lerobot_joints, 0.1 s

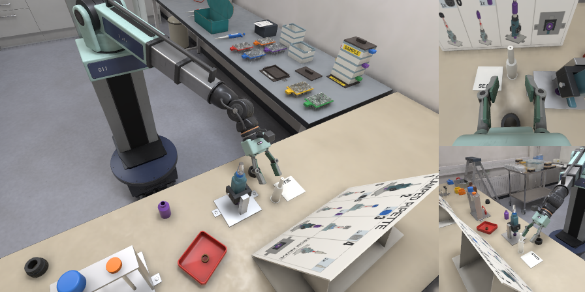R joints -23 78 109 116 -30 -32 -141, 844 269 72, 78 4 -62, 5 -100 0, 52. Torso joints 649. Base. Camera 1156 -105 681, -59 35 -72, 49 87 3
{"j1.pos": -22.8, "j2.pos": 77.8, "j3.pos": 108.5, "j4.pos": 116.3, "j5.pos": -30.3, "j6.pos": -31.7, "j7.pos": -140.9, "grip.pos": 54, "t1.pos": 649.2, "forward.pos": 0.0, "left.pos": 0.0, "turn_left.pos": 0.0}

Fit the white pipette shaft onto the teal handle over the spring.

{"j1.pos": -22.1, "j2.pos": 76.6, "j3.pos": 122.6, "j4.pos": 130.2, "j5.pos": -30.4, "j6.pos": -30.4, "j7.pos": -140.9, "grip.pos": 54, "t1.pos": 649.2, "forward.pos": 0.0, "left.pos": 0.0, "turn_left.pos": 0.0}
